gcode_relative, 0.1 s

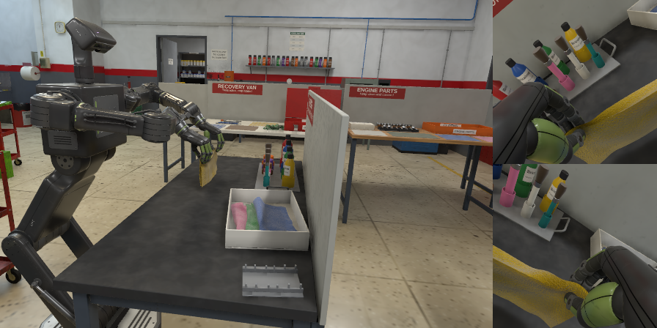R 413 167 138, 14 9 -99, 99 -2 14, 0, tips 18 46 121, 22 61 126, 4 59 124, -12 55 122, -28 57 109. L 413 371 139, 14 -9 -99, -99 1 -14, 2, tips 17 -45 121, 21 -61 126, 4 -62 125, -13 -57 122, -27 -58 109. Base. Camera 771 -1142 481, -13 96 -25, 99 14 4

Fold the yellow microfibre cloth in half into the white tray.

T1 G91 G1 X0.0 Y1.4 Z-0.2
T2 G91 G1 X0.0 Y1.4 Z-0.5 A0.0 B0.0 C0.0 S0.0
M100 (base) -0.4 0.4 0.0
